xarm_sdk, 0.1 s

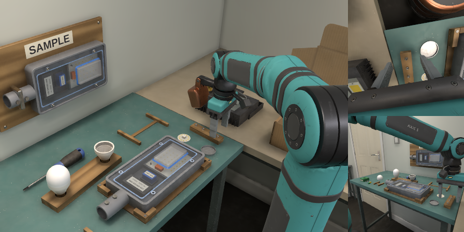R 515 -177 53, 0 0 -100, -44 90 0, 66. Camera -263 468 751, 71 -43 -55, -49 -87 5
arm.set_servo_cartesian([515.0, -177.4, 53.3, -179.9, -0.2, -154.1])
arm.set_gripper_position(513)

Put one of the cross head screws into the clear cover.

arm.set_servo_cartesian([514.5, -177.4, 53.2, -180.0, -0.2, -154.1])
arm.set_gripper_position(204)
